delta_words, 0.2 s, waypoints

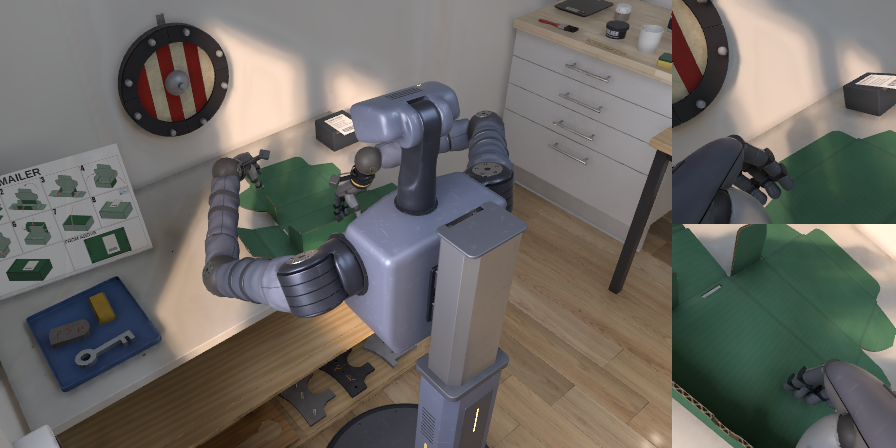R 4 1110 1365, 12 96 -24, -58 26 77, 94, tips 15 -6 124, 21 103 125, 4 104 125, -12 103 122, -28 102 103. L -256 1024 1457, 33 88 34, 27 26 -93, 36, tips 15 -21 125, 21 -72 126, 4 -73 125, -13 -73 122, -27 -75 109. Base. Camera 1143, -2 64 77, 100 3 0

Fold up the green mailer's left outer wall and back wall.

R right 3 down 15 near 4 tipnear 3 tipright 2 open 1t499500500i500500500m503504501r500500500l500500500 L right 9 up 2 near 4 tipnear 3 cw 2 tipright 5t500501500i499500500l500500500 B500500500
